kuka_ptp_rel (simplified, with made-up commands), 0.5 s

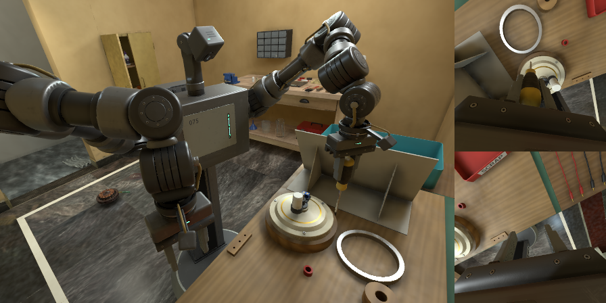R joints 133 34 -122 110 -73 31 -19, 491 -271 248, 0 0 -100, 0 -100 0, 56. L joints 134 17 -127 97 -63 38 -38, 537 182 265, 0 0 -100, -39 -92 0, 29. Torso joints 689. Base. Camera 787 -345 634, -75 46 -48, 56 83 -7

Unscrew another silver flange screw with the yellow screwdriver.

R: PTP_REL {A1 0.08, A2 0.01, A3 0.01, A4 -0.02, A5 -0.05, A6 0.08, A7 -0.04}
L: PTP_REL {A1 1.67, A2 5.94, A3 0.82, A4 7.84, A5 -0.86, A6 -2.76, A7 -61.72}
L: GRIP(0.0)
